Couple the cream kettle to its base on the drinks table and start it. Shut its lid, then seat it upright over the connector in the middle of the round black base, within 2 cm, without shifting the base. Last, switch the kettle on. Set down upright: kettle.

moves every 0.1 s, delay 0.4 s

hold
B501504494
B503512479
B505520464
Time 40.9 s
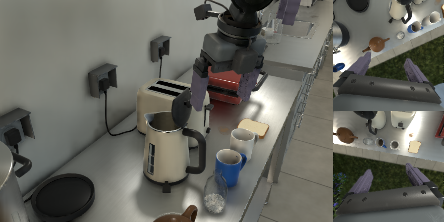C531 R579559462489599492516510598094e648473511 L526576378491598515590502543094e567490303

B506524458
B505521465
B503511481
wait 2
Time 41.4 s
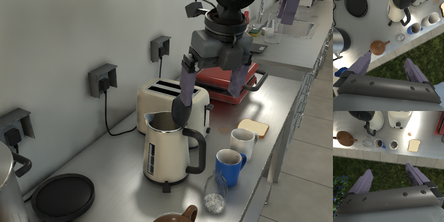C531 R580559463488599493524510597094e651474508 L521576383492598515593502536094e558490305

hold
hold
hold
L496505493502498502461
L492510485504495503500
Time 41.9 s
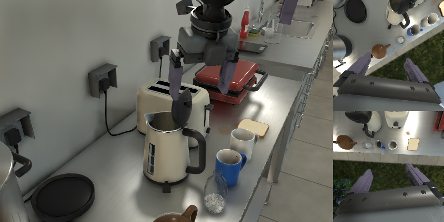C531 R580559463488599493529510595094e654474504 L517576387493598516595502531094e547490308

L490514482507492505500
L489516483509490507500
L491517487509489508500
L492518493509489508500e504553474
L495518502510489508500e504544483
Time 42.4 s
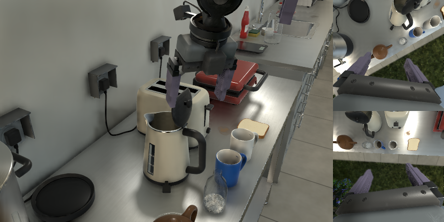C531 R580559463488599493529510595094e654474504 L514579383489597519593504536087e548495303

L497518510510489508500e502533490
L500518518510488508500e494541498
L502519524510488508500e486558508
L504518530509489507500e481570518
L506515534508490507500e478566530
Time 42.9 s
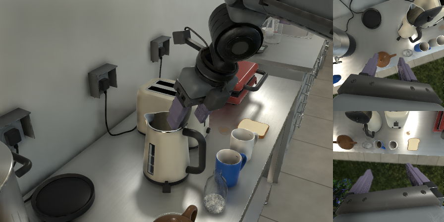C531 R580559463488599493529510595094e655474504 L510588379469589533583508556055e551521287

L507514539508490507500e476554541
L509514543508491507500e474541549
L509511540507493506500e475520547
L507508531505494504500e476499539
L506507524504495503500e477484536
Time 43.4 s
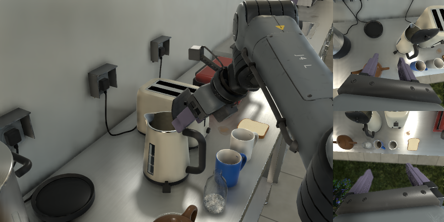C531 R580559463488599494529510595094e654473504 L513599397449576539567507574055e541557299

L506507524504496503500e477475538
L507506524503496502500e476467545
L506506524503496502500e478460552
L506506524503497502500e484454558
Re500501500 L507507524502497502500e490450568
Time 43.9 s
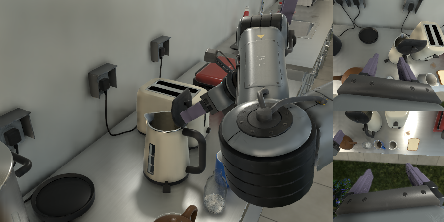C531 R580559463488599494529510595094e654473504 L516603414439568541558504581055e530559317

L508507528502496502500e500445583
L508506533503495503500e512451590
L506506527502496502500e518469573
L506504520502497501500e516483547
L503503510e509493523
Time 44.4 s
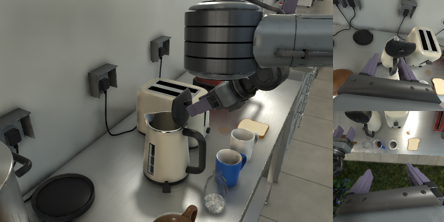C531 R580559463488599494529510595094e655473504 L520606430433562541552501585055e520530357

L502501503500500500500
hold
hold
L493504505e500497498
L485508509e498498493
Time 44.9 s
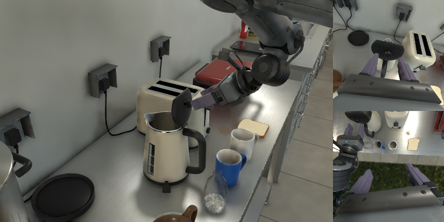C531 R580559463488599494529510595094e654473504 L522608439429559539548500588055e525521379

L480509511
L478509511
L479508511
L480507511e495507488
L481509512e494514486
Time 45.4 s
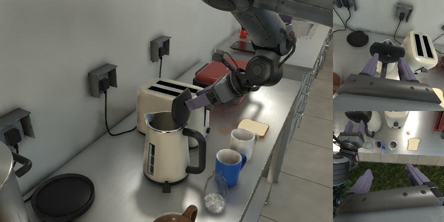C531 R580559463488599494529510595094e654474504 L518611442429559539548500587055e525520378

L480511512e494516489
L480516511e497512495
L482520510e497514499
L486520508e497518497
L490519506e499515499
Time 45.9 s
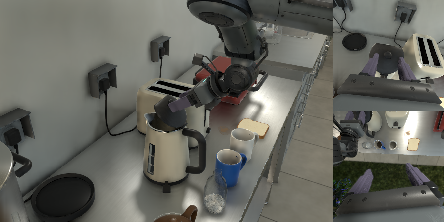C531 R580559463488599494529510595094e654474504 L506616448429559539548500588055e522525371

L494515503e500510500
L497511502e499509499
L499511501e498511498
L501513499e499512497
L503512498e499508499
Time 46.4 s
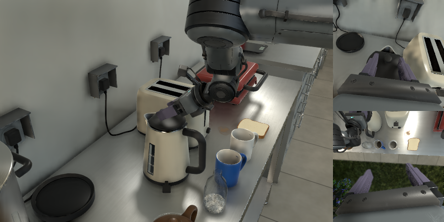C531 R580559463488599494529510595094e655474504 L498626452429559539548500587055e521533370

hold
hold
hold
L508502494498500496500
L515493490497500495500
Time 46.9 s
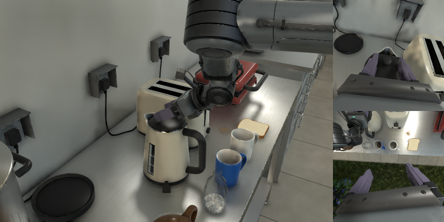C531 R579559464488599494529510595094e654474504 L496627454428556540548500588055e521537369

L524489485497500496500
L534491481498500496500
L541503477498500496500e500510498
L541515477498500496500
L527531485497500495500
L512546493497499495500
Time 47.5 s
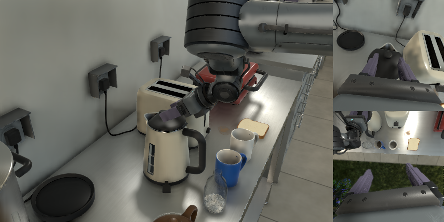C531 R580559463488599493529510595094e655474504 L503624450431561538548500587055e520537366

L501545499498499497500e503513511
L497536502499500498500e503507510
L495525503
L495518502
L494513504
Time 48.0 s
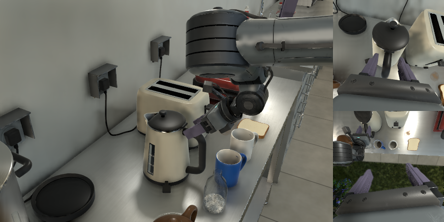C531 R580559463488599493529510595094e654474504 L519636441436568535548500588055e521546366

L494511504
L496507502
hold
hold
hold
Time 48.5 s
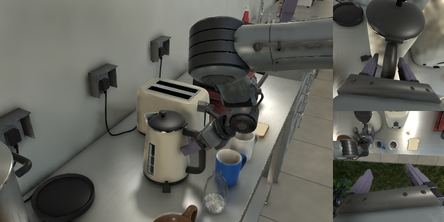C531 R580559463488599494529510595094e654473504 L516650442437569535548500588055e522549371

hold
L499499502500500500460
L499499502500500500460
L499499502500501500460
L498499501500501500460
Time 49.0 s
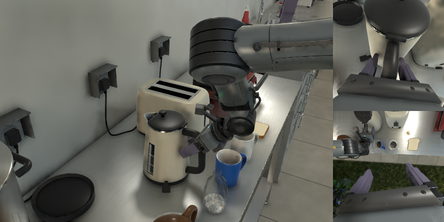C531 R580559463488599493529510595094e654473504 L516652442437570534548500588055e523550371

L498498501500500500462
hold
hold
hold
L499493501
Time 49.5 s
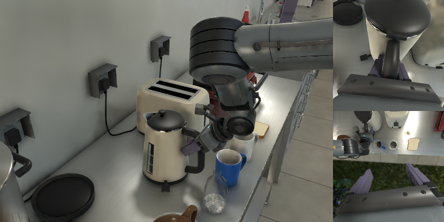C531 R580559463488599493529510595094e654473504 L516652442438570534548500588028e523549371

L499483501
L498474502
L497470503
L498472503
hold
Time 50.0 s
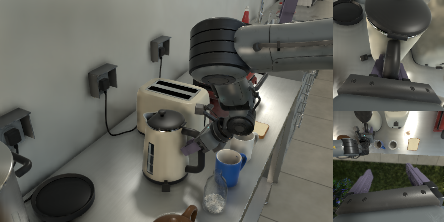C531 R580559463488599493529510595094e654474504 L516652442438571534548500588028e523549371

hold
hold
L498494501503500505500
L498495501
hold
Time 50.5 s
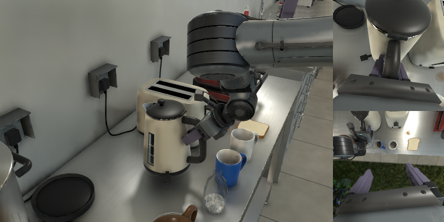C531 R580559463488599493529510595094e654473504 L516642442440573533548500588028e521546367

hold
L499495501502500504500
L498495500503500505500
L489496497502498504500e499496499
L477495493501495503500e499495495
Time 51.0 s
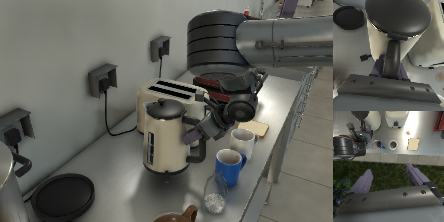C531 R580559463488599493529510595094e654473504 L516642442439572534548500588028e521546367

L463494489502492503500e498495489
L455495485502490504500e497496487
L451494482501489504500
L449493483501489504500
L454495486502491504500
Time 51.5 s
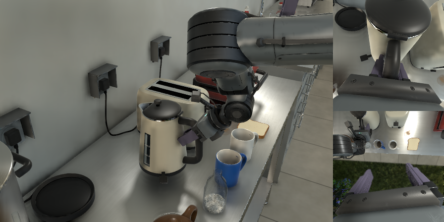C531 R580559463488599493529510595094e654473504 L511642441437571532545500589028e521544366

L458496486502491504500
L462497488501492504500
L463497489501492505500
L464498490501493505500
L464499489501493504500e500500505
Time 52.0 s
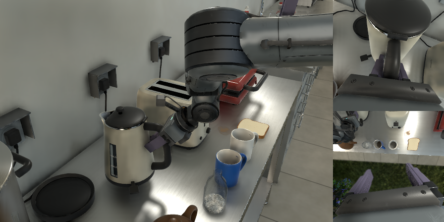C531 R580559463488599493529510595094e654473504 L486642432433571519528500596028e520543359

L463499489501493504500e501501508
L464497490501493505500e502504508
L469497491500495505500e502506506
L474498491500497504500e502506505
L477497492e501505501
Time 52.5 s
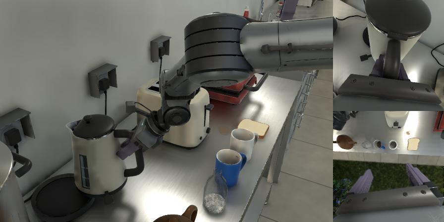C531 R580559463488599494529510595094e654473504 L466644425431572510513499599028e520544359

L478496492501499505500e501505502
L479497492e501506503
L482498492500500504500e500505501
L487500495e500506502
L492502498e501506503
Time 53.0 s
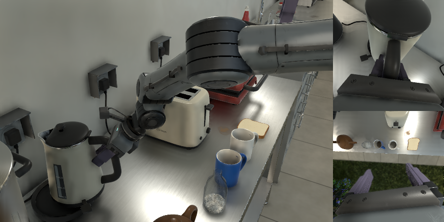C531 R580559463488599494529510595094e654473504 L451645420430571504505500600028e520547362

L497504500e501506502
L498505501e501509501
Le501507498
L500502499
hold
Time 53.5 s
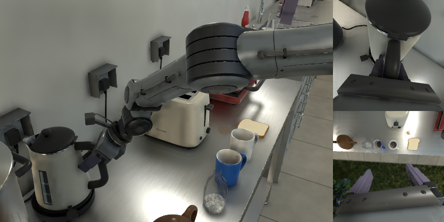C531 R580559463488599493529510595094e655474504 L443648416429571504504499600028e521549362

hold
L501504499499500499520
L501502499
L502501499
hold
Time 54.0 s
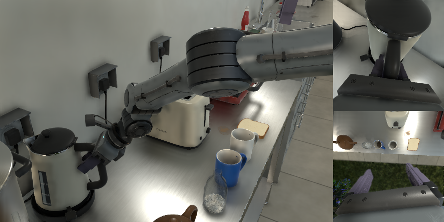C531 R580559463488599494529510595094e654473504 L443648416428570503504500600028e521551363

hold
hold
hold
hold
L511498500500500501500
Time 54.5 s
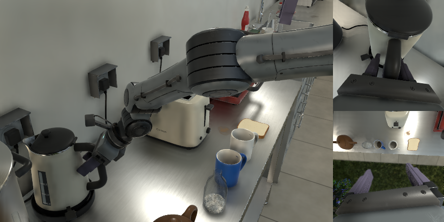C531 R580559463488599493529510595094e654473504 L443649416429571503504501600048e521551363

L524495499500500502500
L537492499500500502500
L544491498501500503460
L543493490501501503460
L535497479500502503460
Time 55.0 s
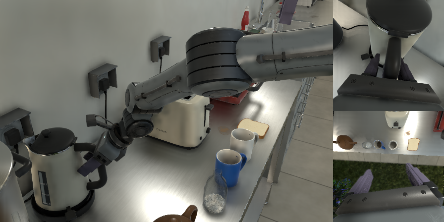C531 R580559463488599494529510595094e654473504 L445648416429570503504501600048e521551362

L515504465500504503500e501499459
L494511458501505502465e505505451
L475517462500505502500e507513458
L461519475500505502500e507518476
L455522485501505502500e504518497
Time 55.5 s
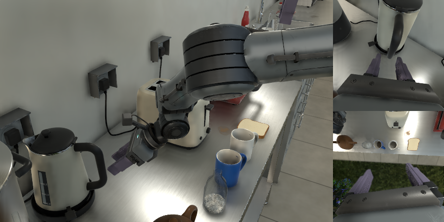C531 R580559463488599493529510595094e654473504 L466645412425566504506500600035e520546350

L453522489501504502500e503521508
L460521494500504502500e503523514
L469520496500503501500
L478519499
L486516500
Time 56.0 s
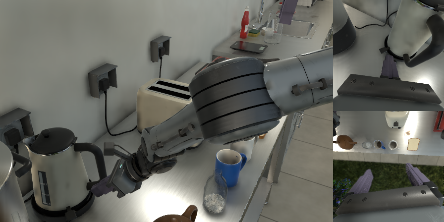C531 R580559463488599493529510595094e654473504 L452654395423563511514500599000e523553334

L494510500
L498503500
hold
hold
L499505501
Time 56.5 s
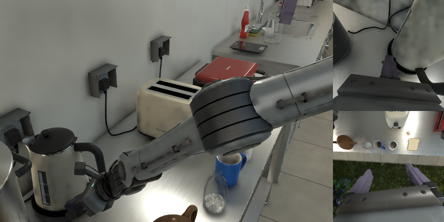C531 R580559463488599494529510595094e654474504 L437664393423562514518500598000e524564343

L498509502
L500510502
L500509501
L500510499
L503512499
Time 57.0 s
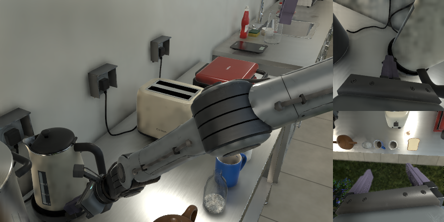C531 R580559463488599493529510595094e654474504 L436666393423562514518500598000e525566344

L502507500
L502505500
hold
hold
L504496500
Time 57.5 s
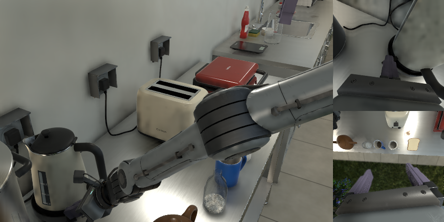C531 R580559463488599494529510595094e654474504 L435670393422561514518500598000e526570348

L507487499500501499540
L510475496500500500540
L513468493500500500540
L518464492500500500540
L522463490500500500539e499469466
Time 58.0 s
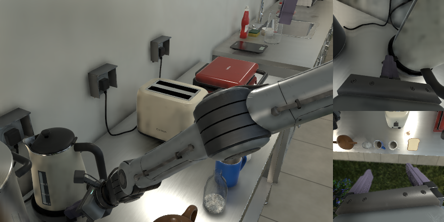C531 R580559463488599494529510595094e654474504 L436670393423562514518500598000e526569347

L523463490
L523463490
L522465490
L520468490
L515476493
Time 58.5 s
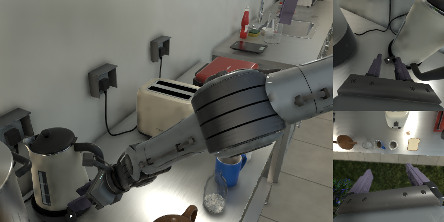C531 R580559463488599493529510595094e654474504 L445653390422561515518500598045e524554330

L510484496
L505492498
L501497499
hold
hold
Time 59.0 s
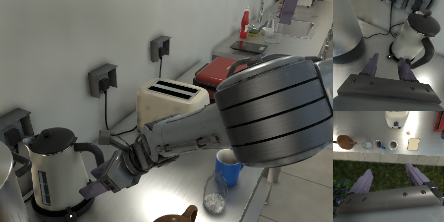C531 R580559463488599493529510595094e654474504 L456634384423562515519500598055e529544312

hold
hold
hold
hold
hold
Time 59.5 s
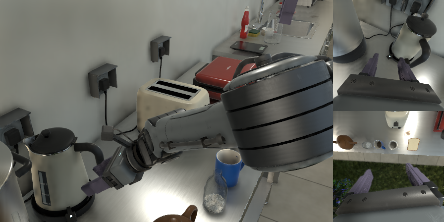C531 R580559463488599493529510595094e654473504 L457633384423561515519500598055e529543312

hold
hold
hold
hold
hold
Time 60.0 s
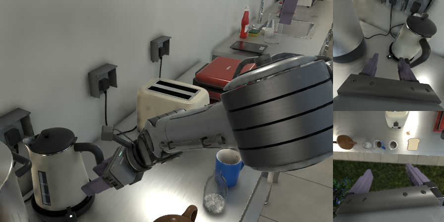C531 R580559463488599494529510595094e654473504 L457633384423561515519500598055e529543312

done
